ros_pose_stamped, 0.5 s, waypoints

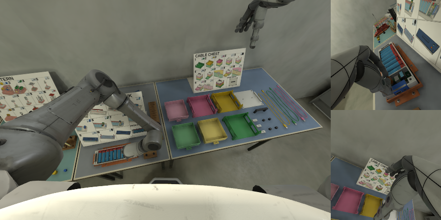R 630 -294 554, 0 0 -100, 100 0 0, 104, tips 9 -10 133, 25 112 135, 6 113 135, -11 113 131. L 332 207 38, -1 22 -98, 23 -95 -21, 0, tips 18 -40 122, 20 -60 124, 7 -48 72, -11 -45 63. Base. Camera 128 -1 785, 57 1 -82, 1 -100 0
right_pose: {position: {x: 0.6301, y: -0.2944, z: 0.5542}, orientation: {x: -0.707, y: -0.707, z: 0.000, w: 0.001}}
right_gripper: {position: 0.1037}
right_thumb: {thumb_x: 0.0088, thumb_y: -0.0100, thumb_z: 0.1331}
right_index: {index_x: 0.0249, index_y: 0.1123, index_z: 0.1349}
right_middle: {middle_x: 0.0065, middle_y: 0.1127, middle_z: 0.1353}
right_ring: {ring_x: -0.0114, ring_y: 0.1131, ring_z: 0.1313}
left_pose: {position: {x: 0.3320, y: 0.2073, z: 0.0378}, orientation: {x: -0.987, y: -0.114, z: -0.007, w: 0.110}}
left_gripper: {position: 0.0000}
left_thumb: {thumb_x: 0.0179, thumb_y: -0.0397, thumb_z: 0.1224}
left_index: {index_x: 0.0196, index_y: -0.0604, index_z: 0.1237}
left_middle: {middle_x: 0.0070, middle_y: -0.0479, middle_z: 0.0716}
left_ring: {ring_x: -0.0106, ring_y: -0.0449, ring_z: 0.0634}
base: {forward: 0.0000, left: 0.0000, turn_left: 0.000}

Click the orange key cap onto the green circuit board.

right_pose: {position: {x: 0.6301, y: -0.2943, z: 0.5541}, orientation: {x: -0.707, y: -0.707, z: 0.001, w: 0.001}}
right_thumb: {thumb_x: 0.0088, thumb_y: -0.0099, thumb_z: 0.1331}
right_middle: {middle_x: 0.0065, middle_y: 0.1127, middle_z: 0.1354}
left_pose: {position: {x: 0.3318, y: 0.2074, z: 0.0355}, orientation: {x: -0.987, y: -0.114, z: -0.007, w: 0.109}}
left_thumb: {thumb_x: 0.0169, thumb_y: -0.0418, thumb_z: 0.1213}
left_index: {index_x: 0.0196, index_y: -0.0585, index_z: 0.1227}
left_middle: {middle_x: 0.0070, middle_y: -0.0479, middle_z: 0.0722}
left_ring: {ring_x: -0.0107, ring_y: -0.0449, ring_z: 0.0633}
base: {forward: 0.0000, left: 0.0001, turn_left: 0.000}
